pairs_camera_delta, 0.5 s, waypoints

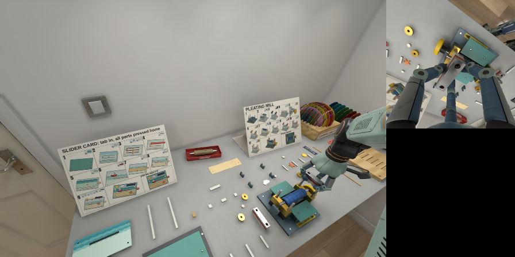R 481 209 583, 3 78 63, -92 27 -29, 28, tips 0 -18 149, 20 14 146, -20 13 147. Base. Camera 668, 0 -80 -60

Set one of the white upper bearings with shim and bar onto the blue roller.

position x=+0 y=+6 z=+5 rotation rx=+0.0 ry=+0.0 rz=-0.1 grip=-15 thumb thumb_x=+0 thumb_y=+10 thumb_z=-4 index index_x=-1 index_y=-6 index_z=-1 middle middle_x=+1 middle_y=-7 middle_z=-2 | base forward=+0 left=+0 turn_left=+0.0
